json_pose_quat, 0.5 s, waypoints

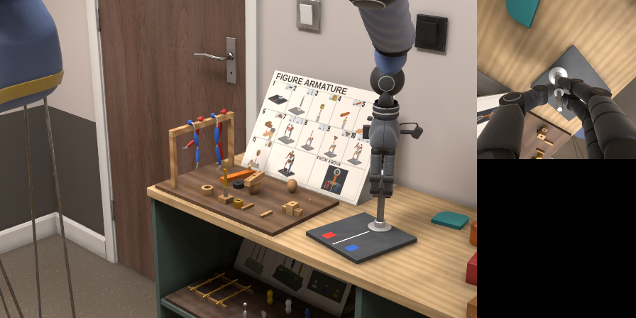R 769 -550 117, 1 -1 -100, -91 -41 0, 1, tips 0 -13 176, 15 11 177, -15 10 177. Base. Camera -770 -1289 825, 75 56 -35, 60 -80 -1
{"arm": {"position": [0.769, -0.550, 0.117], "rotation": [0.000, 0.839, -0.544, 0.004], "gripper": 0.001, "thumb": [0.000, -0.013, 0.176], "index": [0.015, 0.011, 0.177], "middle": [-0.015, 0.010, 0.177]}, "base": [0.000, 0.000, 0.000]}

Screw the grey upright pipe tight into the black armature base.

{"arm": {"position": [0.769, -0.552, 0.117], "rotation": [-0.001, 0.466, -0.885, 0.005], "gripper": 0.000, "thumb": [0.000, 0.009, 0.165], "index": [0.015, -0.006, 0.170], "middle": [-0.015, -0.007, 0.169]}}
